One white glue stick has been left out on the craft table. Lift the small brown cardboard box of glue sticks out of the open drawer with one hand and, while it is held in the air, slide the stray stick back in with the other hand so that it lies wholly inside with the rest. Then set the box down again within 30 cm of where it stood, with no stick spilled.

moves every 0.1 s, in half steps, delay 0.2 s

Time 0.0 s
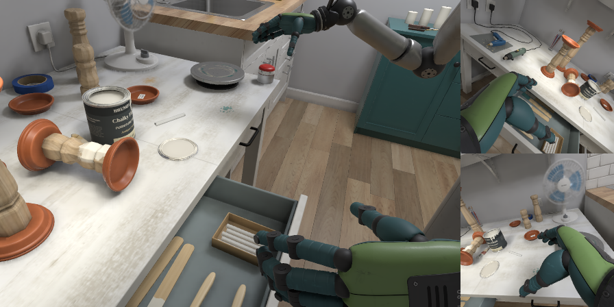C536 R536561468444560442420481558096t515488623i521606624m504606625r487607622l472604602e662571482 L528562301469547583592492539096t515512623i521394624m504394625r487393622l472396602e641572288

hold
Rm500498500
Ri498500500m500481499r500489501l500498501
Ri496500500m500456485r500458494l502476507
Ri495500500m502444462r502436467l506446496
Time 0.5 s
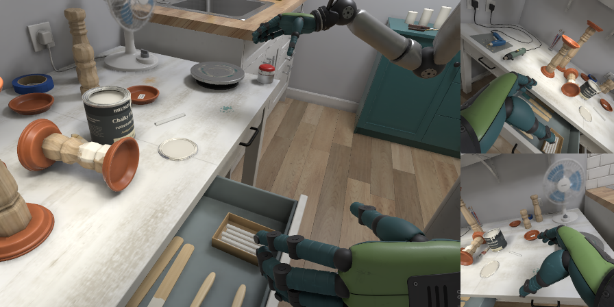C536 R536561468444560442420481558096t515488623i521606624m504605625r487606622l472604602e662571482 L528562301469547583592492539096t515512623i521394624m504394625r487393622l472396602e641572288

Rm502458456r503448447l507438468
Ri498500500m502481468r502475456l504461454
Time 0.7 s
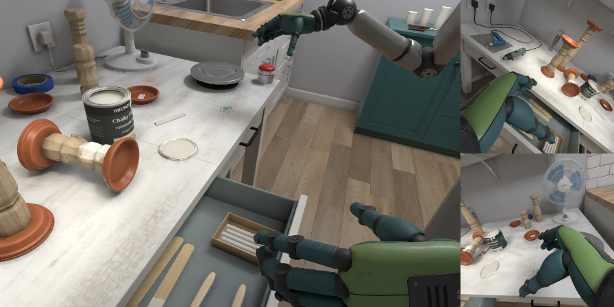C536 R536561468444560442420481558086t515488623i518605624m504574618r487579621l473590608e662571482 L528562301469547583592492539096t515512623i521394624m504394625r487393622l472396602e641572288

Rl502488462
Rm500498493
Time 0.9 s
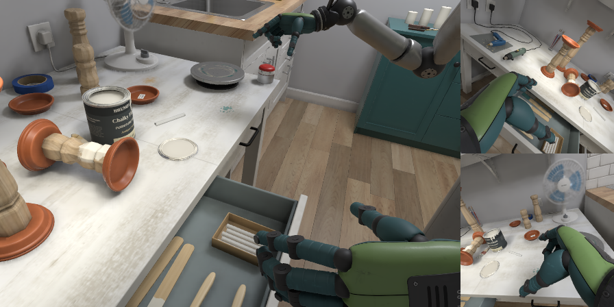C536 R536561468444560442420481558072t515488623i516604624m506546586r490540581l478542588e662571482 L528562301469547583592492539096t515512623i521394624m504394625r487393622l472396602e641572288

Ri499499500m500500495r500501495l501500494
R489504496502500498500t500506501i499494501 L498508511497496496500
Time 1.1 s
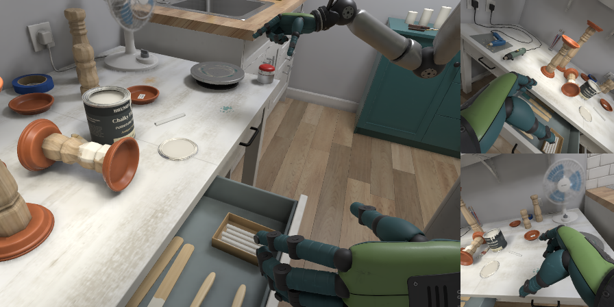C536 R536561468444560442420481558071t515488623i516605624m506544579r490539571l478539565e662571482 L528562301469547583592492539096t515512623i521394624m504394625r487393622l472396602e641572288

R474512491501502496500t500511501i500489501l500500499 L497520529490492492500
R459522487503504493500t500512501i500486498 L497532547483488487500
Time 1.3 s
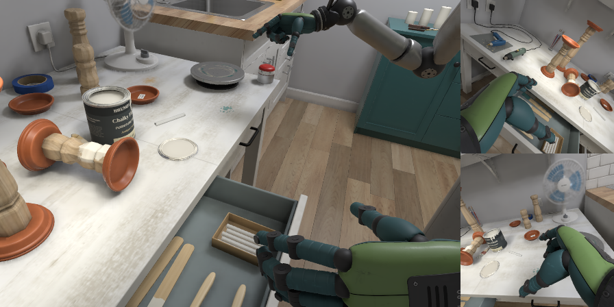C536 R536561468444560442420481558071t515488623i515604624m506543575r490540568l479539560e662571482 L527562301469547583592492539096t515512623i521394624m504394625r487393622l472396602e641572288

R446528484504506491500t500511499i500487493 L495540560481484483500
R435532480506506489500t500511494i500487486 L493546569478480482500
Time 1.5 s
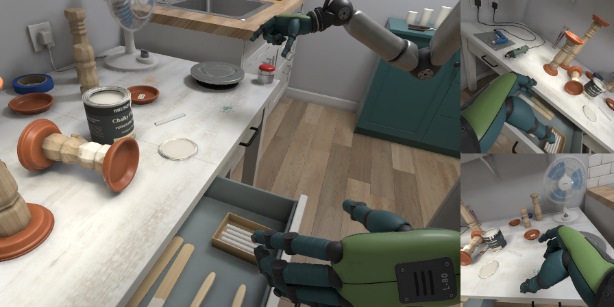C536 R532563467445561443421483558059t515496624i515596625m506544574r490540567l479539560e659572481 L527565305468552579590490543096t515512623i521394624m504394625r487393622l472396602e642573289

R430536477506506487500t500513486i501488485 L491548571476478482500
R430536475506508487500t500511484i501489490 L493548572476480482500
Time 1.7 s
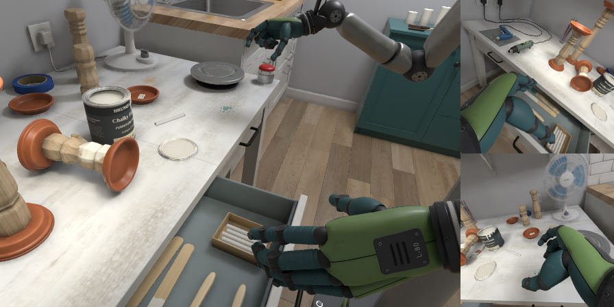C536 R526566465446564446421484560047t515502624i515586621m506544574r490540567l479539560e652573478 L527570312467560573586488549096t515512623i521394624m504394625r487393622l472396602e642574293

R428536477506508487500t501509488i502490496 L493550572476480480500
R426536477506508487500t501510494i501492499 L491550573476478478500e469504542
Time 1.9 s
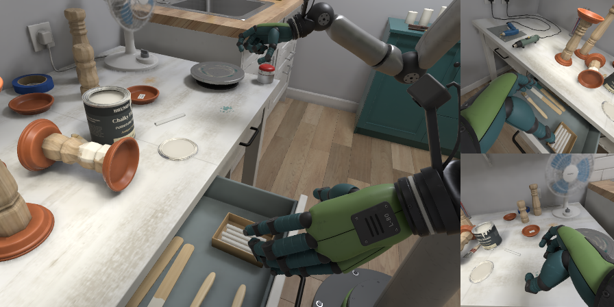C536 R518570462448568448422487561034t516512616i516578610m506544574r490540567l479539560e644574475 L526576320466569564581487557096t515512623i521394624m504394625r487393622l472396602e640576299

R428536477506506489500t501510498 L489550573476478480500e461494520
R430534475508506488500t500503499i501495499r500500499l500500499 L491552569476480480500e455492519
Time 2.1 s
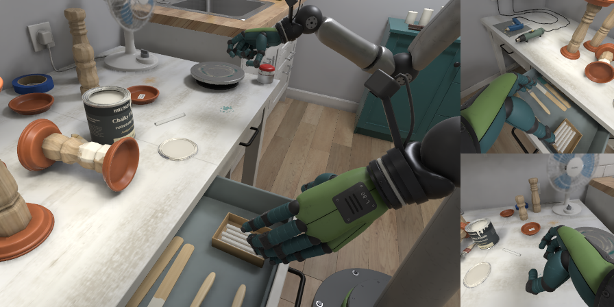C536 R510575460450572451423490563026t516517608i517572608m506544574r490540567l479539560e636574470 L525582328467577555575486565096t515512623i521394624m504394625r487393622l472396602e638578306

R428536475508508486500t500508497i502489495m500500497r500500497l500500498 L491552573476480480500e444486519
R426536475506508487500t500499500i500499500m501500500r500500499l501500500 L491552573476480480500e431478513
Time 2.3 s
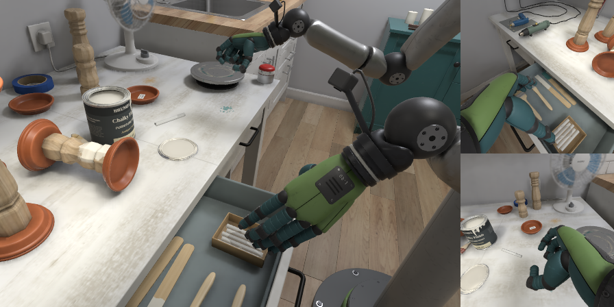C536 R503579457453575454424492564018t517523607i517569608m506544574r490540567l479539560e628573466 L524588335469584545568487572096t515512623i521394624m504394625r487393622l472396602e634577308

R428536475506506489500t500502500i499503501m500500501e427468471 L491554571476480480500e424472516
R428538475506506489500t501499501r500500501l500500501e426458486 L491562571478480480500e423470533
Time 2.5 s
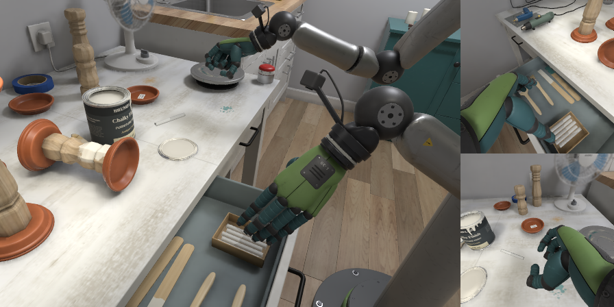C536 R495583455455578457426494566013t516526605i518563605m506544573r490540565l478539558e620571462 L523593343472590535562489578096t515512623i521394624m504394625r487393622l472396602e628576311

R431538478506508487500e426452487 L492570567478482480500e440476558
R435542480506508489500e428448485 L496580556481484483500e461486573
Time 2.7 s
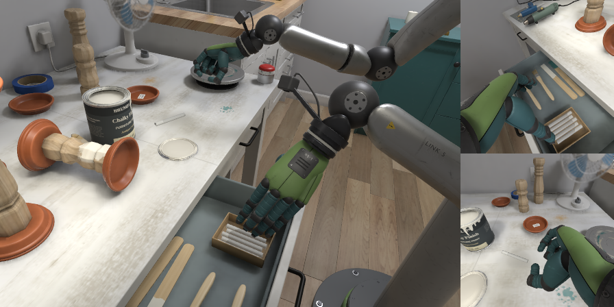C536 R487587452458581459427496568015t517525606i517567607m506544574r490540565l479539559e612568459 L522600350477594524555492583096t515512623i521394624m504394625r487393622l472396602e620573312

R444548482504506491500e435448478 L498586541486488488500e478490567
R459556487505504493500 L501590526490492492500e487494551
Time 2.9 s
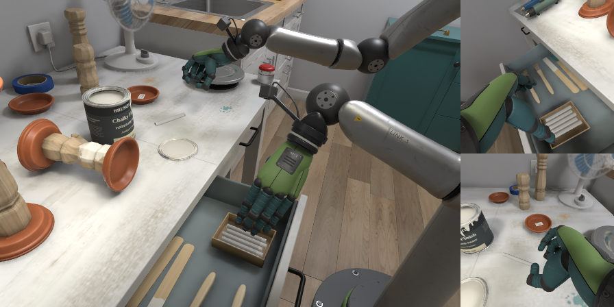C536 R481590451460583461428498569015t517525606i517568608m506544574r490540566l478539559e603562457 L522606355481597517550495587096t515512623i521394624m504394625r487393622l472396602e613570319

R476562492503502495500 L501588516495494493500
R491560496 L504582511497496494500e489492527
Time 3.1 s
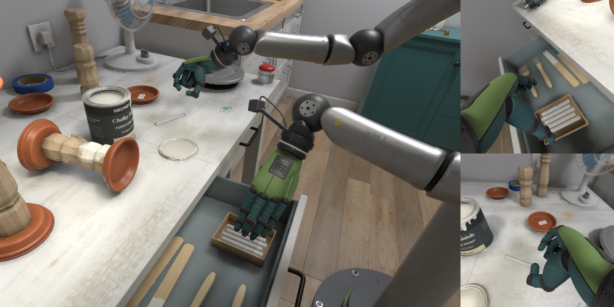C536 R474597448463586464430500571015t517525606i517568608m506544574r490540566l478539559e596557455 L522617360485599509545499589096t515512623i521394624m504394625r487393622l472396602e610569326

R498550498 L504568509498498498500e480486514
R500532500 L501544504498498498500e480486504
